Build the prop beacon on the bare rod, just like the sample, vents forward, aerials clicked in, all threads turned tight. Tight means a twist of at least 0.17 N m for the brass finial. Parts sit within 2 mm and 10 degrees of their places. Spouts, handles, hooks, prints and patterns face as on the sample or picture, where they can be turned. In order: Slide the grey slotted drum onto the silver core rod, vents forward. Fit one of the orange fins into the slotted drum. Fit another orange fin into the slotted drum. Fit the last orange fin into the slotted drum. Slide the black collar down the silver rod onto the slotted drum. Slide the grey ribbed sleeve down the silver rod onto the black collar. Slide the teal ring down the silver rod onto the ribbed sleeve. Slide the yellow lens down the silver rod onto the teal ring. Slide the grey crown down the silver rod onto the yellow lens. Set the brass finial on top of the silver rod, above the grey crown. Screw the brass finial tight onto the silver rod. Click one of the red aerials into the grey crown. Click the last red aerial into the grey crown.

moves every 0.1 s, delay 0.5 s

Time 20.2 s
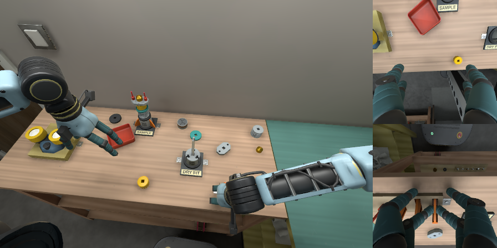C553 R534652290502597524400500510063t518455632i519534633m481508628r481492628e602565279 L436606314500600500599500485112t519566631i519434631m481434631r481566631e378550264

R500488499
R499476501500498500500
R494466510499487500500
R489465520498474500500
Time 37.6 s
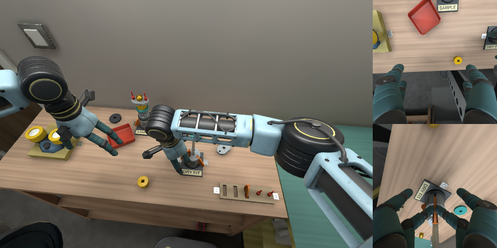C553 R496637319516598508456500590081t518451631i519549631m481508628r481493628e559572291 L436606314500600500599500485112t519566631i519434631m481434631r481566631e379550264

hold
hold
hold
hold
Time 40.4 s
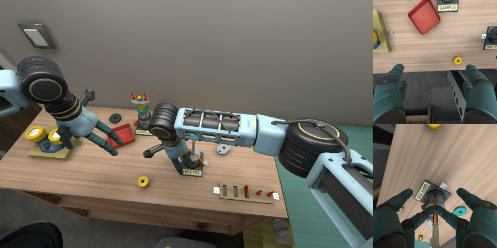C553 R496635319513599507455500589081t518451631i519549631m481508628r481493628e561572291 L436606314500600500599500485112t519566631i519434631m481434631r481566631e379550264

hold
R501499499500501500500
R500500499499502501500
R499501499
R499501499499503502500
R500502499
R501502499500502501500
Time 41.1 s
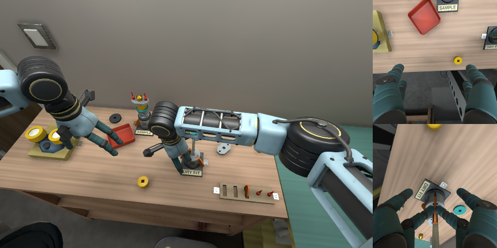C553 R496635319513599507455500589081t518451631i519549631m481508628r481493628e561572291 L436606314500600500599500485112t519566631i519434631m481434631r481566631e379550264

R502503499
R502503500
R502504500
R502504499
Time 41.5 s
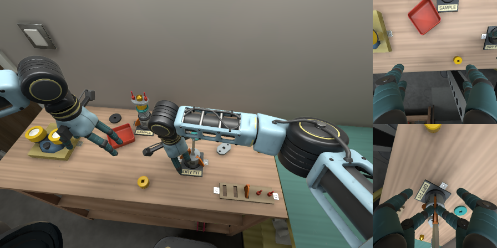C553 R495635319512599505458500591081t518451631i519549631m481508628r481493628e561573291 L436606314500600500599500485112t519566631i519434631m481434631r481566631e379550264

R502504499
R501499499
hold
hold
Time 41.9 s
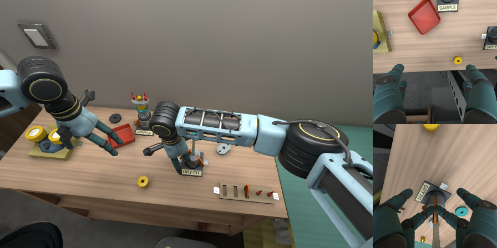C553 R496636319511599505459500591081t518451631i519549631m481508628r481493628e561573291 L436606314500600500599500485112t519566631i519434631m481434631r481566631e379550264

hold
hold
hold
R501497499
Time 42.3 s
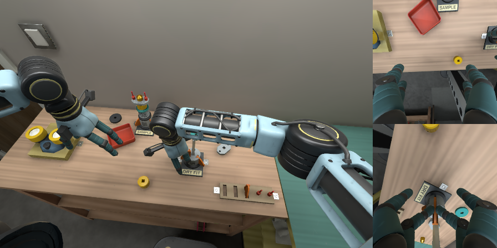C553 R496637319512599505459500591081t518451631i519549631m481508628r481493628e561573291 L437606314500600500599500485112t519566631i519434631m481434631r481566631e379550264

R502493499
R502493499
R501495498
hold
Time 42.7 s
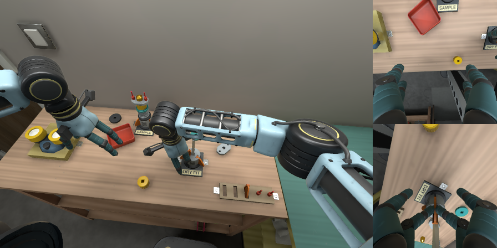C553 R496636319512599505459500591081t518451631i519549631m481508628r481493628e561573291 L436606314500600500599500485112t519566631i519434631m481434631r481566631e379550264

hold
R501499499
hold
hold
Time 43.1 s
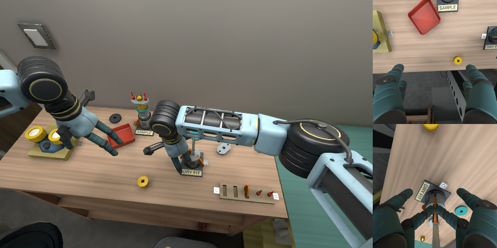C553 R496635319511599505459500591081t518451631i519549631m481508628r481493628e562573291 L436606314500600500599500485112t519566631i519434631m481434631r481566631e379550264

R500500499
R499501499500500501500
R499503499500499501500
R500503499
R501504500
R502504500
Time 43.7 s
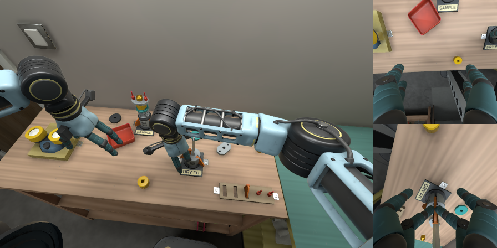C553 R496635319511599505459500591081t518451631i519549631m481508628r481493628e562573291 L436606314500600500599500485112t519566631i519434631m481434631r481566631e379550264

R502504499
R502504499
R502504499
R501499499
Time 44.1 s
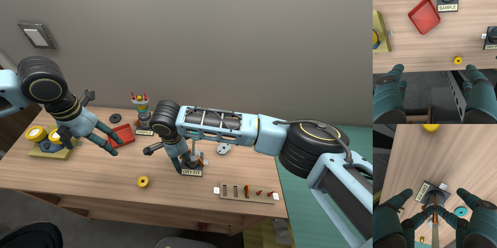C553 R495636319511599505458500591081t518451631i519549631m481508628r481493628e561573291 L436606314500600500599500485112t519566631i519434631m481434631r481566631e379550264

hold
hold
hold
hold
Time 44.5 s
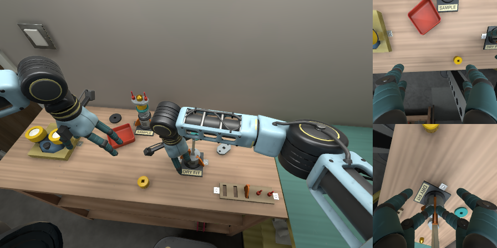C553 R496637320511599505458500591081t518451631i519549631m481508628r481493628e562574291 L437606314500600500599500485112t519566631i519434631m481434631r481566631e379550264

hold
R501496499
R501493499
R501493499
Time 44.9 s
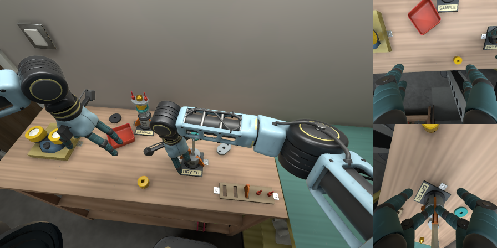C553 R495636319511599505458500591081t518451631i519549631m481508628r481493628e561573291 L436606314500600500599500485112t519566631i519434631m481434631r481566631e379550264

R501495499
hold
hold
hold
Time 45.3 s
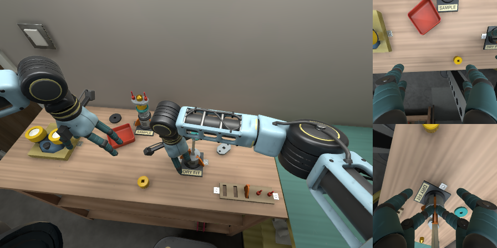C553 R496635319511599505458500591081t518451631i519549631m481508628r481493628e562573291 L436606314500600500599500485112t519566631i519434631m481434631r481566631e379550264

hold
hold
R500500498
R499502497
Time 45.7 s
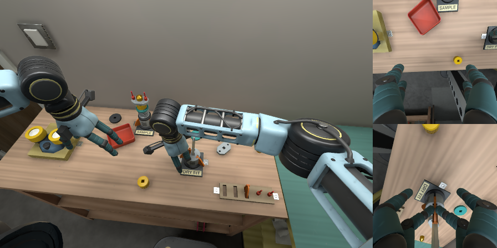C553 R496634319511599505458500591081t518451631i519549631m481508628r481493628e562573291 L436606314500600500599500485112t519566631i519434631m481434631r481566631e379550264

R499503497
R500504498
R501504499
R502504499
R502504499
R502504499
R502504499
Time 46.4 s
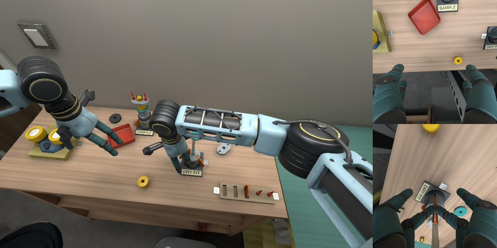C553 R495635319511599505458500591081t518451631i519549631m481508628r481493628e561573291 L436606314500600500599500485112t519566631i519434631m481434631r481566631e379550264

hold
R501499499
hold
hold
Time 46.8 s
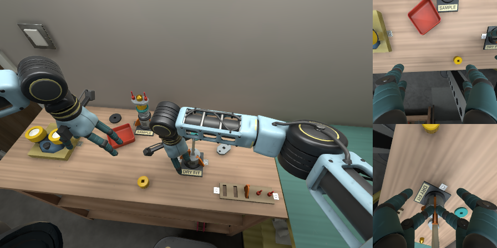C553 R495637319511599505458500591081t518451631i519549631m481508628r481493628e561574291 L436606314500600500599500485112t519566631i519434631m481434631r481566631e379550264

hold
hold
hold
R501496499
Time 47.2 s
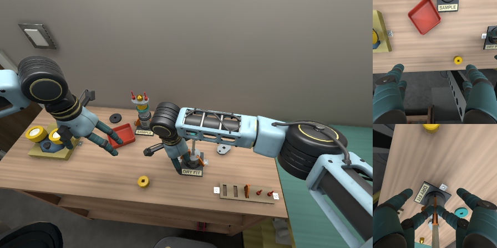C553 R495637319511599505458500591081t518451631i519549631m481508628r481493628e561574291 L437606314500600500599500485112t519566631i519434631m481434631r481566631e379550264

R502493499
R501492499
hold
hold
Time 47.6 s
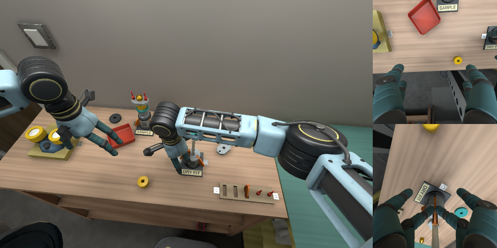C553 R495637319511599505458500591081t518451631i519549631m481508628r481493628e561574291 L436606314500600500599500485112t519566631i519434631m481434631r481566631e379550264

hold
R501499499
hold
hold
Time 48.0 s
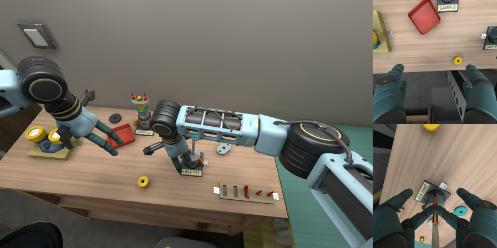C553 R495635319511599505458500591081t518451631i519549631m481508628r481493628e562573291 L436606314500600500599500485112t519566631i519434631m481434631r481566631e379550264

R501500498
R501502498500499500500
R502503498500498500500
R502504498
R503504499
R503504499
R503504499
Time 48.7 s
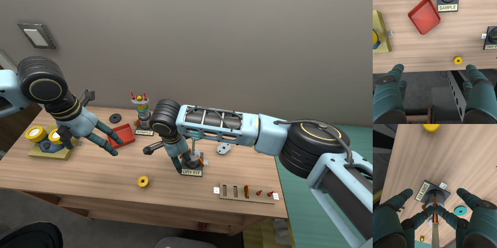C553 R495635319511599505457500590081t518451631i519549631m481508628r481493628e562573291 L436606314500600500599500485112t519566631i519434631m481434631r481566631e379550264

R502504499
R501499499
hold
hold
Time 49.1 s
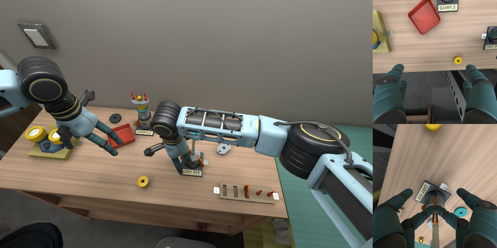C553 R496636319510599505456500590081t518451631i519549631m481508628r481493628e562574291 L436606314500600500599500485112t519566631i519434631m481434631r481566631e379550264

hold
hold
hold
R502497499
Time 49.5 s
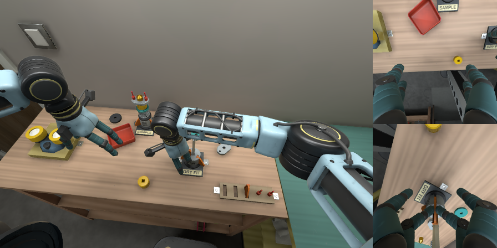C553 R496636319511599505456500590081t518451631i519549631m481508628r481493628e562574291 L437606314500600500599500485112t519566631i519434631m481434631r481566631e379550264

R502494499
R502494499
R501495499
hold
